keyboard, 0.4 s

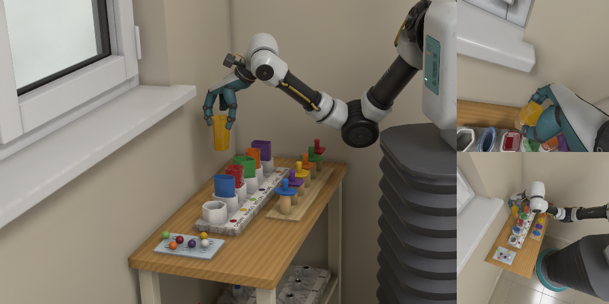R -49 584 1831, -14 98 -15, -75 0 66, 41, tips 15 16 124, 24 72 125, 7 72 125, -10 43 56, -22 42 51. Base. Camera 809, -2 34 94, 100 5 0

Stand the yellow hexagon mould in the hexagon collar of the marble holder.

> a13 f13 s88 q11 x15
